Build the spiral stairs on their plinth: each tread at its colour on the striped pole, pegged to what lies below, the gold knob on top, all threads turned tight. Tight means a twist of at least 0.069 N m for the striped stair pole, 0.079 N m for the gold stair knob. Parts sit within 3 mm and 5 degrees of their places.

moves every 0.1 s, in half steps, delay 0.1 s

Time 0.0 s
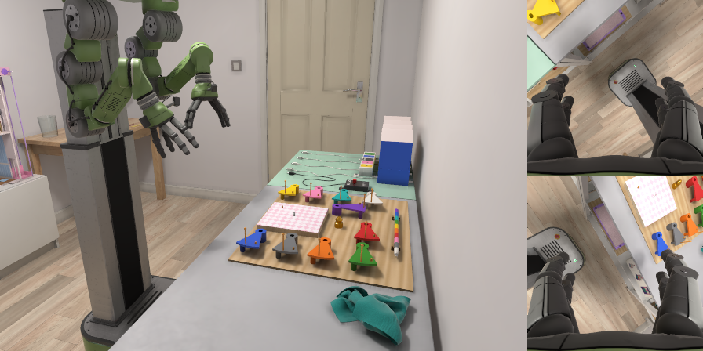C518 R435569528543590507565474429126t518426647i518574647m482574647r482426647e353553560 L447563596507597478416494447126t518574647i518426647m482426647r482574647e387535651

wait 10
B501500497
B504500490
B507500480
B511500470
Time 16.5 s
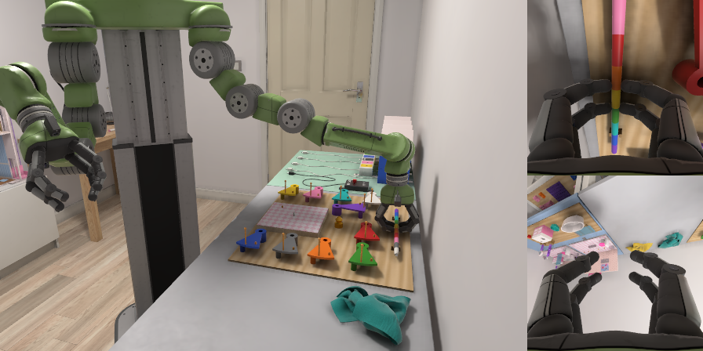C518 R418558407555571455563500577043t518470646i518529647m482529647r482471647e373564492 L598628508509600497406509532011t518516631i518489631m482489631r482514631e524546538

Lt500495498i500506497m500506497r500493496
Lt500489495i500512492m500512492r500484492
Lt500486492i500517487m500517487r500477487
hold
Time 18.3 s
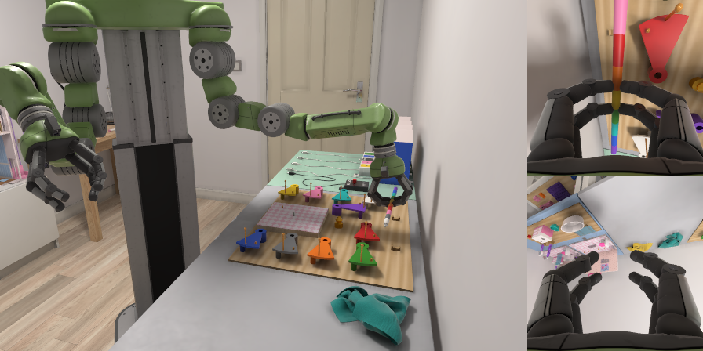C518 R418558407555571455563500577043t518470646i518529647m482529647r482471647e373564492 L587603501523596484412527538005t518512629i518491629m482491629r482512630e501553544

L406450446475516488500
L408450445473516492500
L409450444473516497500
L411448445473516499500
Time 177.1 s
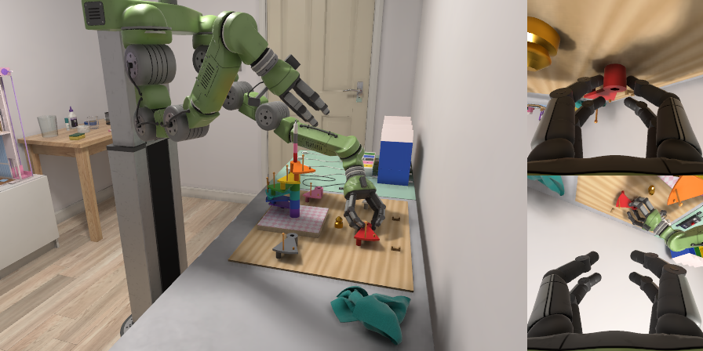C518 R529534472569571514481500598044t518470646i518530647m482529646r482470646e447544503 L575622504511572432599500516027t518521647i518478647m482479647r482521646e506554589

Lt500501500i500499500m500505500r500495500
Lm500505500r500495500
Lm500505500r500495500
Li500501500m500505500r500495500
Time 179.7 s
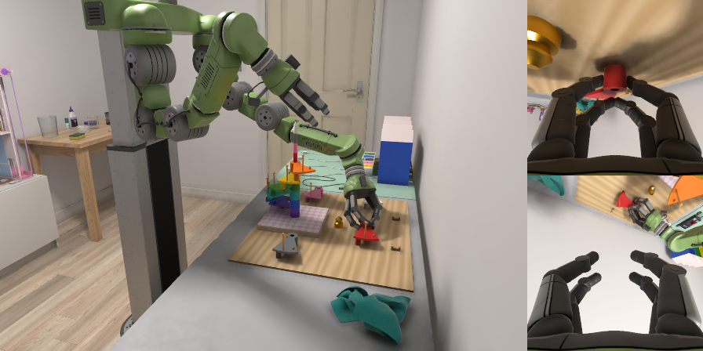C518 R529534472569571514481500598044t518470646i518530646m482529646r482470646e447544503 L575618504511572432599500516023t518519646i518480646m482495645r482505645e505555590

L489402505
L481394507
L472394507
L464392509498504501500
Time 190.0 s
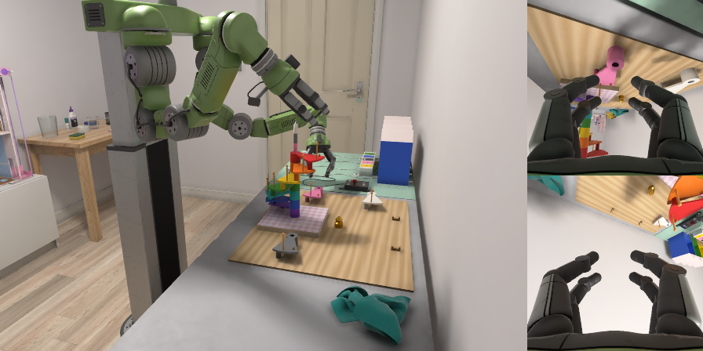C518 R529534472569571514481500598044t518470646i518530646m482529646r482470646e447543503 L550611586498579438600500497044t518530646i518470647m482471647r482530647e474573626

L498544487
L499534489
L498526492
L497514495
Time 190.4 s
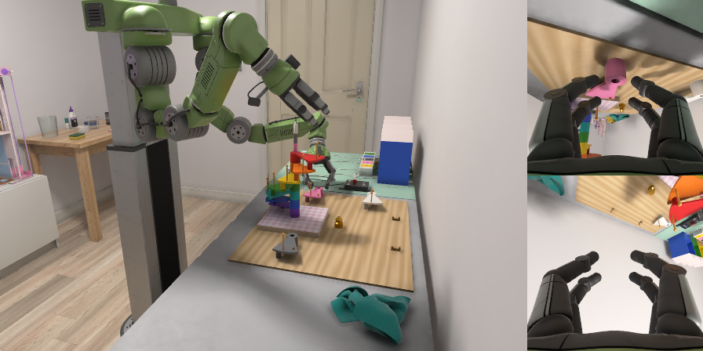C518 R529534472569571514481500598044t518470646i518530646m482529646r482470646e447543503 L550620582498579439600500497044t518530646i518470647m482471647r482530647e474575626

hold
hold
Lt500498500i500503500m500503500r500497500
Lt500495500i500505500m500505500r500495500
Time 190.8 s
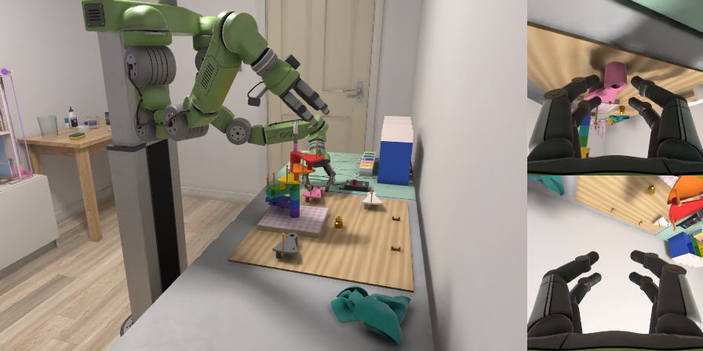C518 R529534472569571514481500598044t518470646i518530646m482529646r482470646e447543503 L550621582499579439600499497043t518530646i518470647m482471647r482529647e473576626

Li500505500m500505500
Lt500495500i500505500m500505500r500495500
Lt500496500i500505500m500505500r500495500
Lt500496500i500505500m500505500r500495500
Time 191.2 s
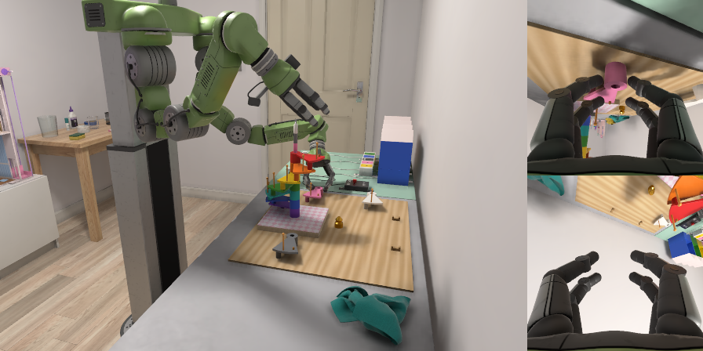C518 R529534472569571514481500598044t518470646i518530646m482529646r482470646e447543503 L550621582499579439600499497031t518523646i518476647m482477647r482523647e473576626

Lt500496500i500505500m500505500r500495500
Lt500495500i500505500m500505500r500495500
Lt500501500i500500499m500505500r500495500
Lm500505500r500495500
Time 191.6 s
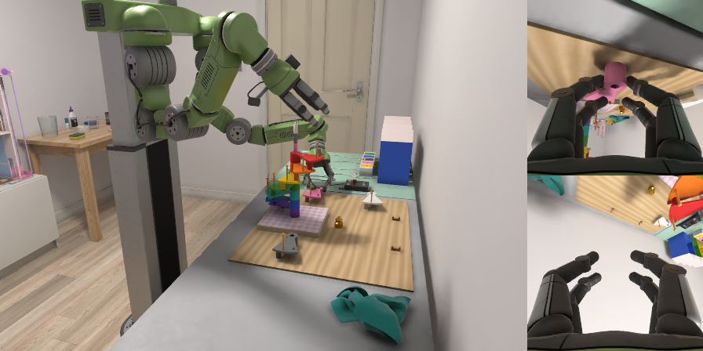C518 R529534472569571514481500598044t518470646i518530647m482529646r482470646e447543503 L550621582499579439600499497027t518521647i518478647m482483647r482517647e473576626

Lm500505500r500495500
Lm500505500r500495500
Li500499501m500505500r500495500
Lm500505500r500495500
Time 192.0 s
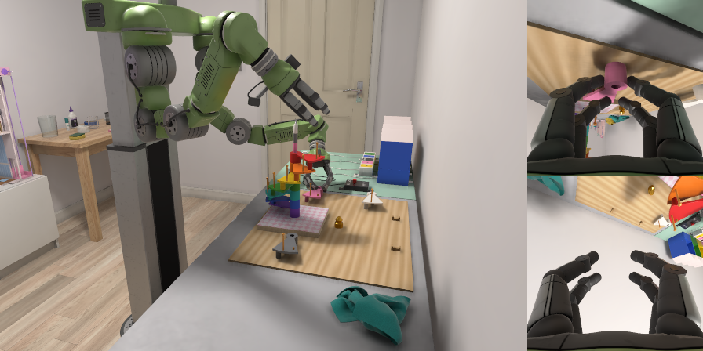C518 R529534472569571514481500598044t518470646i518530646m482529646r482470646e447543503 L550621582499579439600499497029t518523647i518478646m482488647r482512647e473576626

Lm500506500r500495500
Lm500506500r500495500
Li500501500m500502500r500497500
Lt500490497i500515495m500512494r500488494
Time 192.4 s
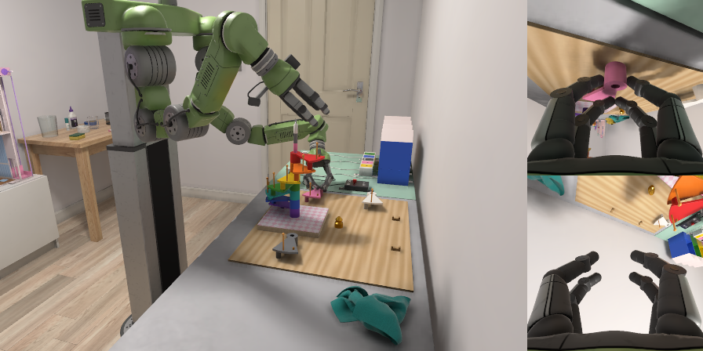C518 R529534472569571514481500598044t518470646i518530646m482529646r482470646e447543503 L550621582499579439600499497030t518523647i518477647m482493647r482508647e473576626

Lt500498500i500503499m500503499r500497499
Lt500498499i500504499m500505498r500496498
Lt500489496i500516494m500517491r500483492
Lt500480491i500528487m500529482r500472483
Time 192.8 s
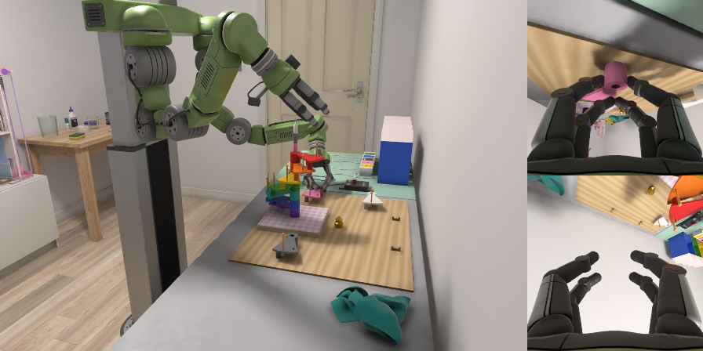C518 R529534472569571514481500598044t518470646i518530646m482529646r482470646e447543503 L550621582499579439600499497025t518521646i518480646m482495647r482506646e473576626

Lt500476490i500533484m500533478r500467479
Lr500468479
Lt501478490
hold
hold
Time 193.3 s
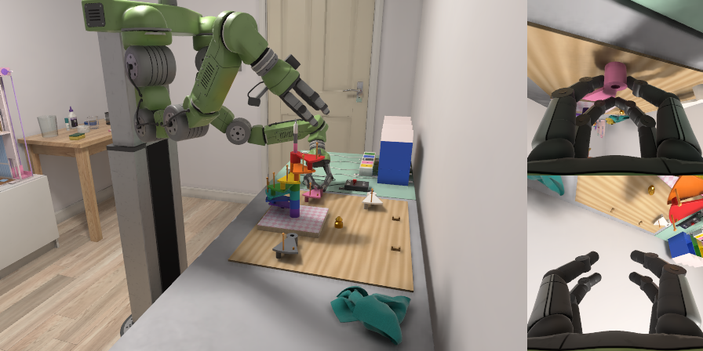C518 R529534472569571514481500598044t518470646i518530646m482529646r482470646e447543503 L550621582499579439600499497023t518520646i518481646m482496646r482505646e473576626

L498480501
L500460500500496500500
L502446495500476500500
L507438487500458500500
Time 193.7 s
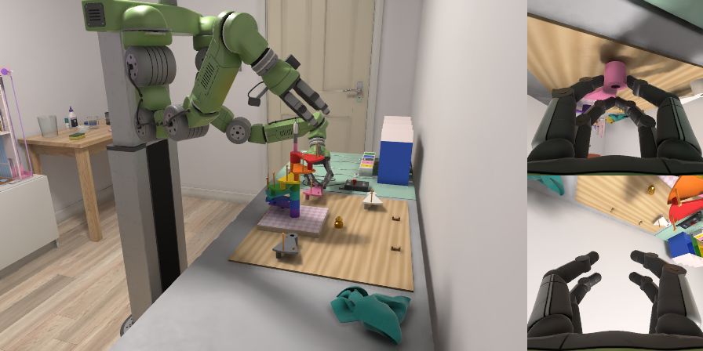C518 R529534472569571514481500598044t518470647i518530647m482529646r482470646e447543503 L550616582501579439600499501023t519520645i518480646m482496646r482505646e471574626

L509416478499452498500
L513396469497456499500
L513388464497462499500
L514386462500466500500
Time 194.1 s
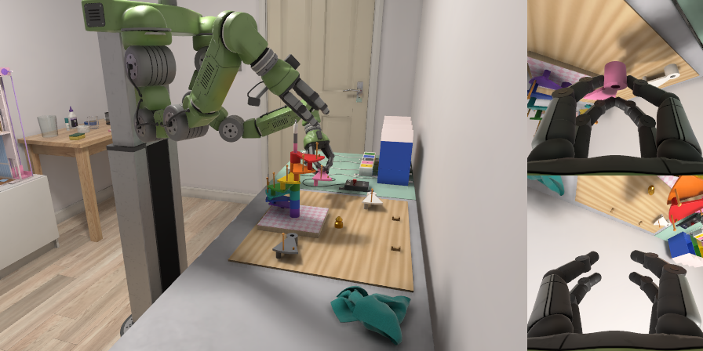C518 R529534472569571514481500598044t518470646i518530646m482529646r482470646e447543503 L553596576522579442594499534023t519520645i518480646m482496646r482505646e467570624

L511388459500468500500
L506390454498468501500
L495394449497466499500
L485398443497462499500
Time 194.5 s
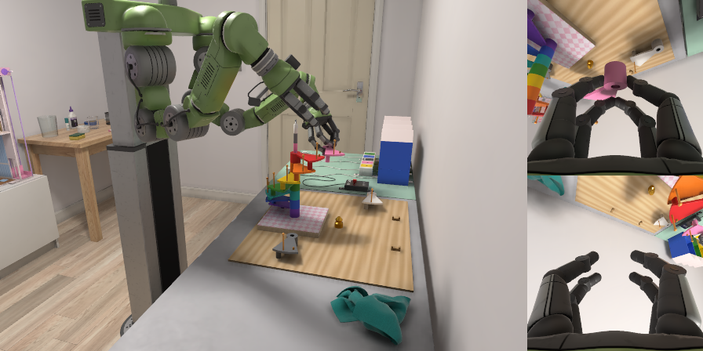C518 R529534472569571514481500598044t518470646i518530646m482529646r482470646e447543503 L556572567536579449583499556023t519520645i518480646m482496646r482505646e471562619

L472408440499462498500e513470458
L463418438500462500500e514476451
L456428439498464501500i501532484e509474446
L454434443497466499500i501532484e505472444
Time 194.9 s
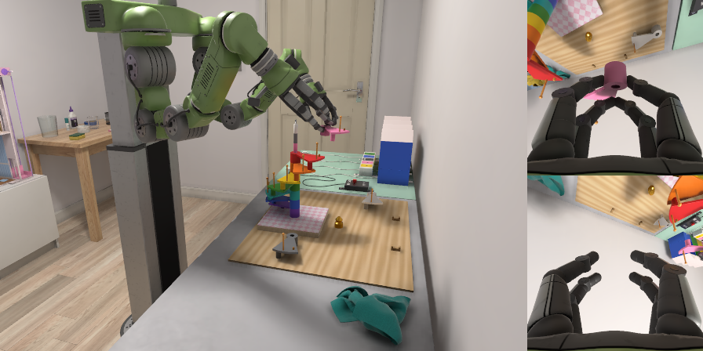C518 R529534472569571514481500598044t518470646i518530646m482529646r482470646e447543503 L550553554549578461563498577023t519520645i518480646m482496646r482505646e473556609

L456444453499470498500i502532484e502474445
L457452459500474500500t499478490i502532484e501474448
L452450453498472501500i502532484e496466442
L444446445498466501500i502532484
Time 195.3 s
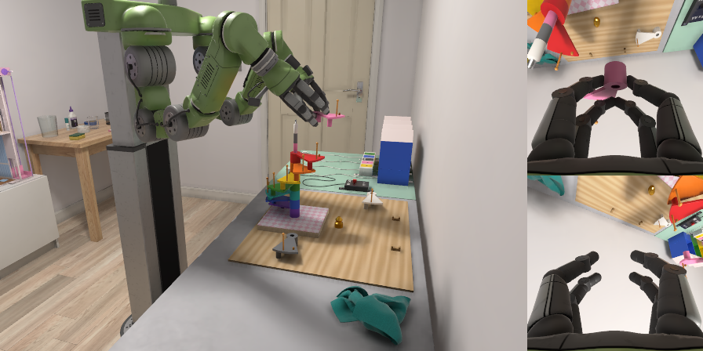C518 R529534472569571514481500598044t518470646i518530646m482529646r482470646e447543503 L541541543557578473544498590023t518520645i518480646m482496646r482505646e473550597

L436450438500462500500i502532484
L434464439500464500500i502532484
L450492458499474498500i502532484
L471518478497484499500i502532484
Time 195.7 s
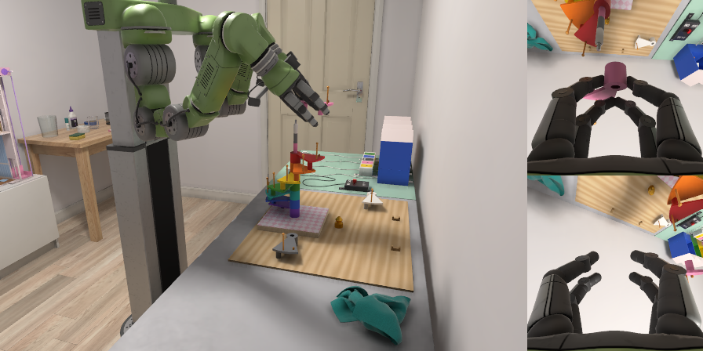C518 R529534472569571514481500598044t518470646i518530647m482529646r482470646e447543504 L527532530562577489520498598023t518520645i518480646m482496646r482505646e467539586

L488520495i502532484
Li502532484
L499500503500500500500i502532484
Li502532484
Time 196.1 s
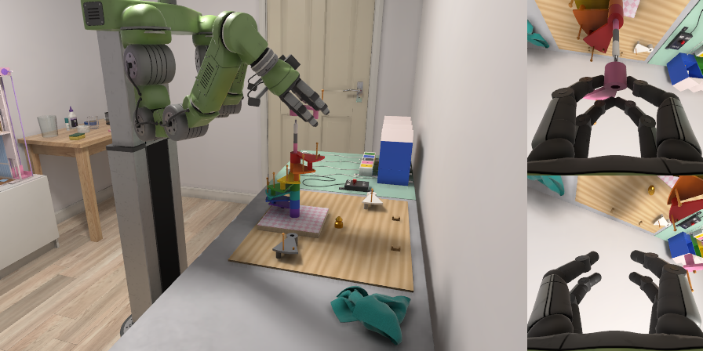C518 R529534472569571514481500598044t518470646i518530646m482529646r482470646e447543504 L525536528563577492515499599023t518520645i518480646m482496646r482505646e466540586

Li502532484
Li502532484
Li502532484
L499498507i502532484
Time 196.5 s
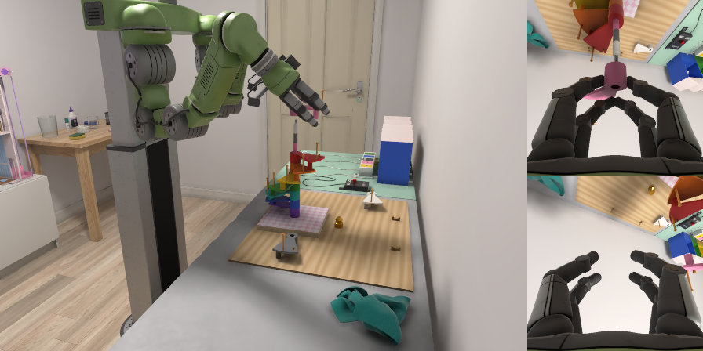C518 R529534472569571514481500598044t518470646i518530646m482529646r482470646e447543503 L525536528563577492514498599023t518520645i518480646m482496646r482505646e466540585

Li502532484
L498498505i502532484
Li502532484
Li502532484
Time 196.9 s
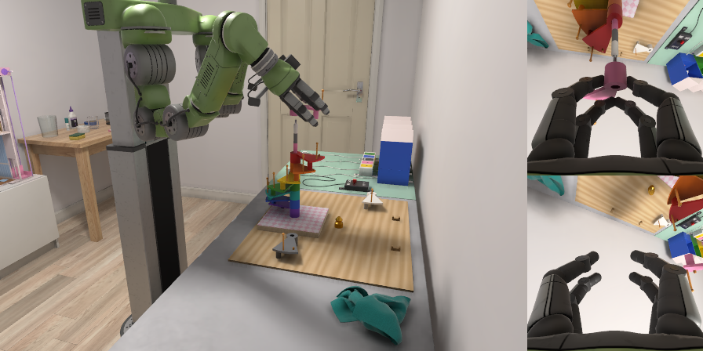C518 R529534472569571514481500598044t518470646i518530646m482529646r482470646e447543504 L525536529563577492515498599023t518520645i518480646m482496646r482505646e466540586

Li502532484
L499504503i502532484
L499516503498498496500i502532485
L499524503i502532485
L499526503499498498500i502532484
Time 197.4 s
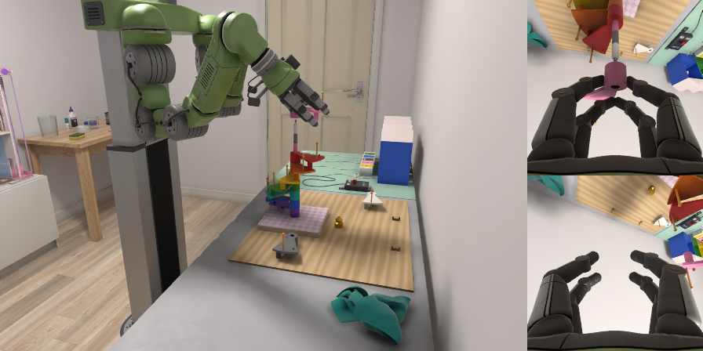C518 R529534472569571514481500598044t518470647i518530647m482529646r482470646e447543503 L525539528564576492514499599023t518519645i518480646m482496646r482505646e465543587

L499526503i502532484
L497526504i502532484e497522504
L497526504500492500500i502532484e499518498
L499524503500478500500i502532484
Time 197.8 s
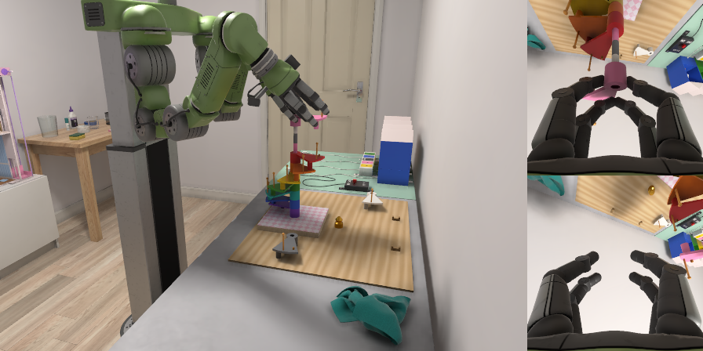C518 R529534472569571514481500598044t518470646i518530647m482529646r482470646e447544503 L525545529565576494511499599023t518519645i518480646m482496646r482505646e465547587

L499522503500468500500i502532484
L497520504500466500500i502532484
L497524504500474500500i502532484
L497540504i502532484
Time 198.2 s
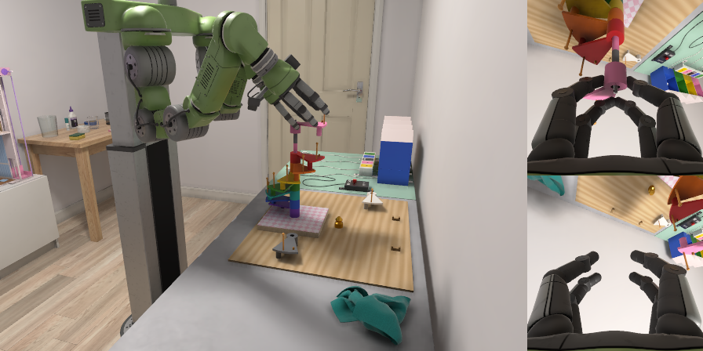C518 R529534472569571514481500598044t518470646i518530646m482529646r482470646e447543503 L526550529564576509488498599023t518520645i518480646m482496646r482505646e464545584

L497548504i502532484
L497546504i502532484
L497534504i502532484
L499516503i502532484
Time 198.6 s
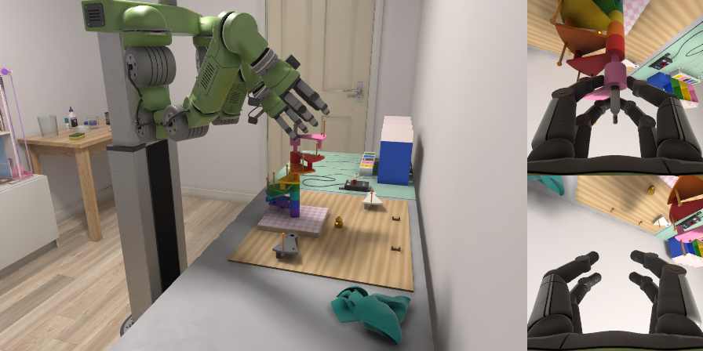C518 R529534472569571514481500598044t518470646i518530646m482529646r482470646e447543503 L525560529564576509487499599023t518519645i518480646m482496646r482505646e464550587

Li502532484
Li502532484
Li502532484
Li502532484
L497498504i502532484
L497502504i502532484
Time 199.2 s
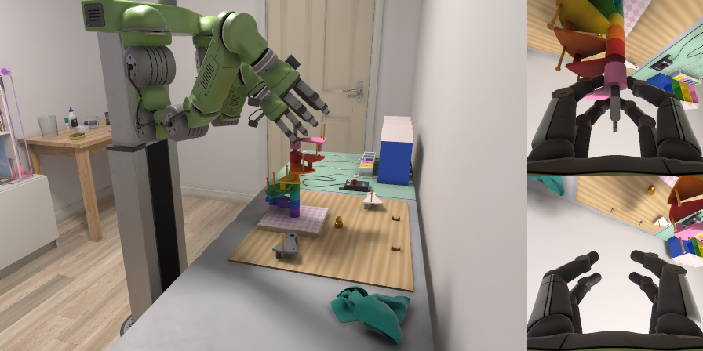C518 R529534472569571514481500598044t518470646i518530646m482529646r482470646e447544503 L526560529564576509488499599023t518519645i518480646m482496646r482505646e464551587

L499508503i502532484
L499510503498498501500i502532484
L497510504i502532484
L497510504499500498500i502532484
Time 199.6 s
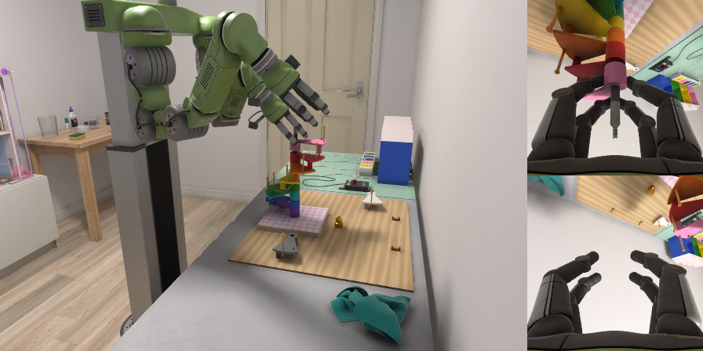C518 R529534472569571514481500598044t518470646i518530646m482529646r482470646e447544503 L526562529564577509487499599023t518519645i518480646m482496646r482505646e463552588

L499510503i502532484
L499508503i502532484
Li502532484
Li502532484
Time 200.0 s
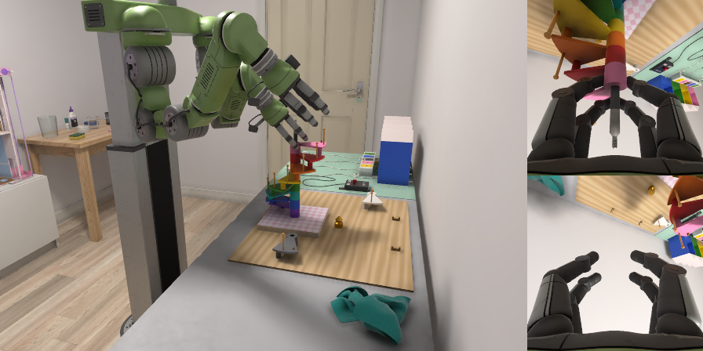C518 R529534472569571514481500598044t518470646i518530646m482529646r482470646e447543503 L526564529564576509487499599023t518519645i518480646m482496646r482505646e463553588

Li502532484
Li502532484
R498514505499500503500 Lt500488495i501519493m500519490r500481490
R497546513498500505500 Lt500499500i500502500m500502500r500498500
R496578520499498512500 Lt500501500i500499500m500499500r500501500
R493598526496496520500e496546524 Lt500501500i500499500m500499500r500501500e500498500
